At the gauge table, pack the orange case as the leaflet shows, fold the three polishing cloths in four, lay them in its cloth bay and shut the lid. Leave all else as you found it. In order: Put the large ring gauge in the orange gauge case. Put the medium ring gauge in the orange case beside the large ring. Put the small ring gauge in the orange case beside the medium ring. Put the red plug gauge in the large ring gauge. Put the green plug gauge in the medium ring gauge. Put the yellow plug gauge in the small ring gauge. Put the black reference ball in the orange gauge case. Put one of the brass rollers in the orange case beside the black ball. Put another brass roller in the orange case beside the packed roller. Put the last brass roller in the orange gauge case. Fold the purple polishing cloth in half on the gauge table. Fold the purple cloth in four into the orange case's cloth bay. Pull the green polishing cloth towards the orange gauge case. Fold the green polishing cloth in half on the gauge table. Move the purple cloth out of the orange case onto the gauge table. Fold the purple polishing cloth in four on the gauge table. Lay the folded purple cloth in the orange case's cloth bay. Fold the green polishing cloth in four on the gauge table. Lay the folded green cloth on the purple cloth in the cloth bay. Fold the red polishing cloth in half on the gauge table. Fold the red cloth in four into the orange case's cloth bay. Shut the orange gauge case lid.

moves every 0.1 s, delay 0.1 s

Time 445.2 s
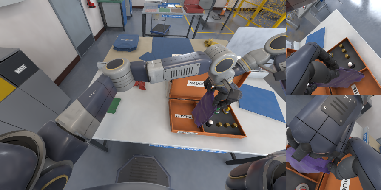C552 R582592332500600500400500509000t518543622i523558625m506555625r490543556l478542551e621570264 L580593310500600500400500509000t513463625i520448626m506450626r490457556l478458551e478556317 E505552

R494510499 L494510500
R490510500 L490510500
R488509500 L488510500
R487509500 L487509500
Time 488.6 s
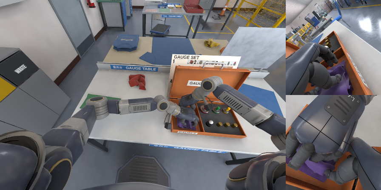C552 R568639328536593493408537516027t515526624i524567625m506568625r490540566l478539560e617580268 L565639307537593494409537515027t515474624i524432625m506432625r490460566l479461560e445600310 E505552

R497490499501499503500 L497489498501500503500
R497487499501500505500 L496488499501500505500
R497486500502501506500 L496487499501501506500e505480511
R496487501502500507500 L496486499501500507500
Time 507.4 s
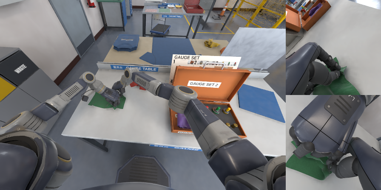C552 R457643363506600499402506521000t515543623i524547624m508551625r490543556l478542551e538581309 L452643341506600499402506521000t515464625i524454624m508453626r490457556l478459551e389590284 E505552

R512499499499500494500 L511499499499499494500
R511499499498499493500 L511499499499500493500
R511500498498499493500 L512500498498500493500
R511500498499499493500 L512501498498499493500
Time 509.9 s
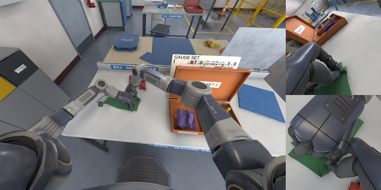C552 R484644359534594494407534517000t515543623i524548624m508551625r490543556l478542551e550577312 L480644338534594494408534517000t515464625i524454624m507453626r490457556l478459551e398602284 E505552

Rt500489501i500517502m499514500r500498506l501498505 Lt500505499i502483502m499482501r500501504l501501503
Rt500475501i500524502m500519500r500497507l500499506 Lt500518500i502472502m500473501r500503507l501502507
Rt501473502i500526501m500524501r500499508l501498507 Lt500523500i501473500m500476500r500502508l500501505
Rt500480501i499522499 Lt500518501i499484499m499482499l500501503
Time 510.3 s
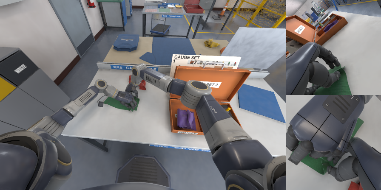C552 R484644360534594494407534517021t515529624i524564626m506566625r490540562l478540556e550577312 L480644338534594494408534517023t515472624i525435627m507434626r490459561l479460555e398602284 E505552

R501500498i499517498m500511500l501499503 Lt500507500i498492499m499492499l500500502
Rt500497500i499511498m500506500 Lt500504500
Rm500504500 Lr500500501
Rm500503500 Li500499500l500500502
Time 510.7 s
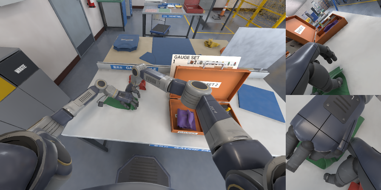C552 R484644360533594494407534517050t515516625i523582624m506579625r490540566l479539559e550577312 L479644338534594494408534517046t515483624i523423625m506422625r490460566l478461558e398602284 E505552

hold
Ri500501501m500501501 Lt500503500
Ri500500501m500500501 Lt500503501
Ri501499502
Rm500500501 Lt500503501
Ri501499501m500499500
R502501499i501499501
R501497499500500500500i500499500 L501497499t500504500
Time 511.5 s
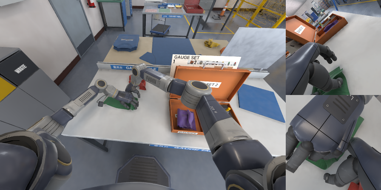C552 R483644360533594494407534517048t515516625i524580626m506579625r490540566l479539559e550577312 L479644338533594494407534517046t515483625i523423625m506422625r490460566l478461560e398602285 E505552

R500493499500500501500i500499500 L500493499500500501500
R498488499501500504500i500498500m500499500 L498488500500500504500
R497485499501500506500e509495501 L497484500501500506500t500499500
R494484500501500506500i500499500 L495484500502500506500t500497500
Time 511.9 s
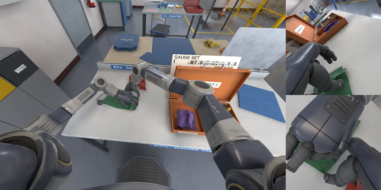C552 R483640359529596495406530517048t515516625i524578626m506578625r490540566l479539559e552576312 L479640338530595494406530517050t515487625i523423625m506422625r490460566l478461560e397600285 E505552

R492485501502500507500 L492486500502500507500
R491487501502500507500 L490488500501500507500
R491490501501500506500 L490489501501500506500
R489491500501500506500 L489490501501500506500e494485505
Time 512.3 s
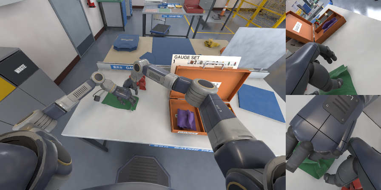C552 R478635361520598497404520517047t515516625i524578626m506578625r490540566l479539559e554575312 L474635339520598496404520518047t515484625i523423625m506422625r490460566l478461560e394594287 E505552

R488491500501500506500 L489491501501500506500e494485505
R487491501501500506500 L488492501501500506500e495488503
R487493501501500505500 L487493501501500505500e496490502
R488495501501500505500 L487494501501500504500
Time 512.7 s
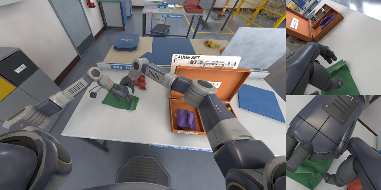C552 R472631361511599498402511518047t515516625i524578626m506578625r490540566l479539559e553575312 L468631340511599498402511518047t515484625i523423625m506422625r490460566l478461560e391588288 E505552

R489496501501500504500 L488496500501500504500
R492497500501500503500 L491497501
R494497499 L495498500500500502500
R498498499500500501500 L498499499
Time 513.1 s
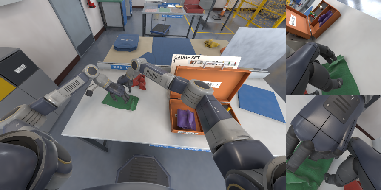C552 R467630362506600499402506518047t515516625i524578626m506578625r490540566l479539559e551576312 L463630341507600499402507518047t515484625i523423625m506422625r490460566l478461560e390585288 E505552

hold
hold
R499503501501501501500t500497500i500503500m500503500 L498502502500501501500t500503500i500497500m500498500
R496506503501502502500 L495505504501502502500
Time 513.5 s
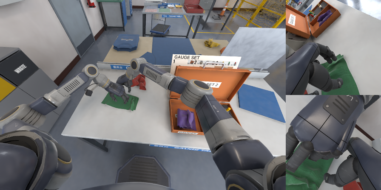C552 R467630362505600499402505518047t515516625i524578626m506578625r490540566l479539559e550576312 L462630341506600499402506518047t515484625i523423625m506422625r490460566l478461560e389585288 E505552

R493509505500502503500m500502500 L492508506501503503500t500502500
R492512506501503503500t500499500 L491511507501503503500
R493514505501503502500 L491513507501502503500
R494514504501502502500 L493514506500502502500
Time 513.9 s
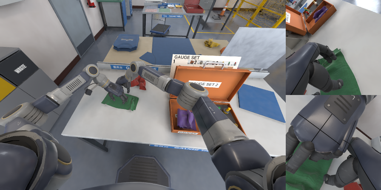C552 R463635365501600500402501522052t515513625i524580626m506580625r490540566l479539559e547578311 L458634344501600500402502522051t515486625i523420625m506420625r490460566l478461560e391585290 E505552

R496514503 L495514505500501501500e504501504
R497515503 L497514503e503502503
R498514502 L498514502e503504502
R499512501 L498513502
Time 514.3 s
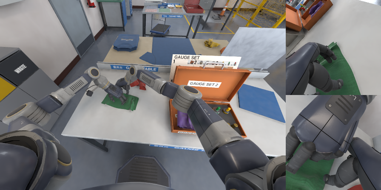C552 R461641367500600500403500523052t515513625i524581626m506580625r490540566l479539559e542581310 L456641346500600499403500523051t515486625i523420625m506420625r490460566l478461560e392585291 E505552

R500509500 L499509501
R500506499 L501506500
R501503499 L501503499
hold
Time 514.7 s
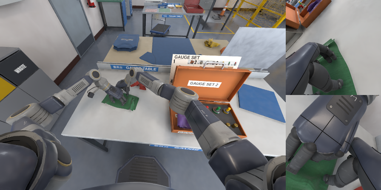C552 R460645368500600500403500523052t515513625i524581626m506580625r490540566l479539559e539583309 L456645347500600500403500523051t515486625i523420625m506420625r490460566l478461560e393587291 E505552

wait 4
R501498498
hold
hold
hold
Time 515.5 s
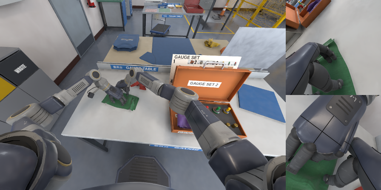C552 R460645368500600501403500523052t515513625i524581626m506580625r490540566l479539559e539583309 L455645347500600500403500523051t515486625i523420625m506420625r490460566l478461560e393587291 E505552

L501501499
R501501499 L501502499
R501502499 L501503499
R501501498 L501504499
R501501498 L501504499
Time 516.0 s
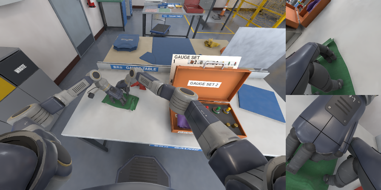C552 R460646368500600501403500523052t515513625i524581626m506580625r490540566l479539559e539583309 L455646347500600500403500523051t515486625i523420625m506420625r490460566l478461560e393588291 E505552

L501504499
R501502499
L500504499m500499501
R501503499 Li501499500
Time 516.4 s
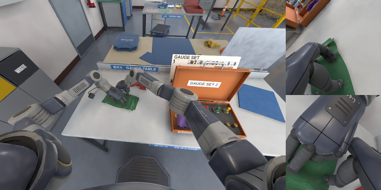C552 R460646368500600501403500523052t515513625i524581626m506580625r490540566l479539559e539583309 L456647348500600500403500523052t515487625i523420625m506420625r490460566l478461560e393588291 E505552

hold
hold
R501504499i500500499 L500503499m500498500
Rm500501500
Rt500501500 Lt501500499
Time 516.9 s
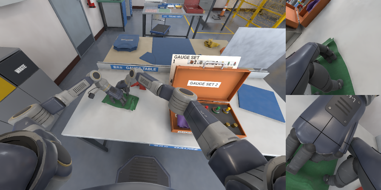C552 R460646368500600501403500523052t515513624i524580625m506580625r490540566l479539559e538583309 L455646348500600500403500523052t515487625i524420625m506420625r490460566l478461560e393588291 E505552

hold
Rt500502500i500500501
Rm501502501 Lt501500500m500498501
Rt500506500i500495501m500496501 Lt500495501i500505501m500504501
Rt500505500i500495500 L501503499
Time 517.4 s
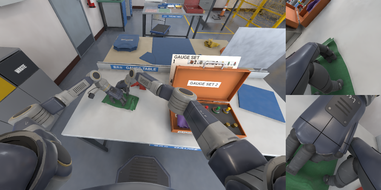C552 R460646368500600501403500523052t515513624i524580625m506580625r490540566l479539559e538583309 L455647348501600500403501523052t515487624i524420625m506420625r490460566l478461560e393589291 E505552

Rt500505500i500495500m500495500 Li500505500m500505500
R502504498t500505500i500494500m500495500 L500504499t500495500i500506500m500505500
Ri500495500m500495500 Li500507500m500506500
Ri500494500m500495500 Li500506500m500505500
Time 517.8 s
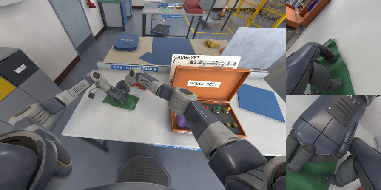C552 R460646368500600501403500523043t514516625i524574626m506574625r490540566l479539559e538583309 L456646348501600500403501523043t515483624i524425626m506425625r490460566l478461560e393589291 E505552

Rt501505500i500494500m500495500 Lt500496500i500507500m500505500
Ri500494500m500495500 Lt500496500i500507500m500505500
R502503499t500505500i500494500m500495500 Lt500495500i500507500m500505500
Rt500505500i500494500m500495500 Lt500495500i500507500m500505500
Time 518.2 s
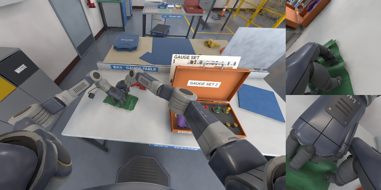C552 R460646368500600501403500523033t515520625i524568626m506568625r490540566l479539559e538583309 L456646348501600500403501523033t515479624i524432626m506432625r490460566l478461560e393589291 E505552

R502504499t500506500i500494500m500495500 Lt500495500i500507500m500505500
Rt500506500i500494500m500495500 Lt500495500i500507500m500505500
Rt500506500i500494500m500495500 Lt500495500i500507500m500505500
Rt500506500i500493500m500495500 Lt501494500i500507500m500505500
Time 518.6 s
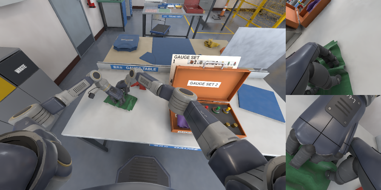C552 R460646368500600501403500523022t515524625i524562626m506562625r490540566l479539559e538583309 L456646348501600500403501523021t514475625i524440626m506438625r490460566l478461560e393589291 E505552

Rt500507500i500493500m500495500 Lt501494500i499507500m500505500
Rt500507500i499493500m500495500 Lt501494500i499507499m500505500
Rt500507500i499493500m500495500 Lt500494500i500507499m500505500
R502503499t500507500i500493499m500495500 Lt500494500i500506499m500505500
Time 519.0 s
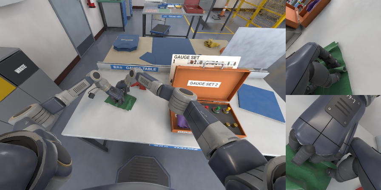C552 R460646368500600501403499523009t514531625i524554626m506556625r490540566l479539559e538583309 L456646348500600500403500523008t515469625i523448626m506444625r490460566l478461560e393588292 E505552

Rt501507499i500493498m500495500 Lt500494500m500505500
R502504499t500504499m500494499 Lt500498500m500505500
Rm500494499 Lm500506500
Rt501509497i498495498m500497498 L500503499t500492498m500502499
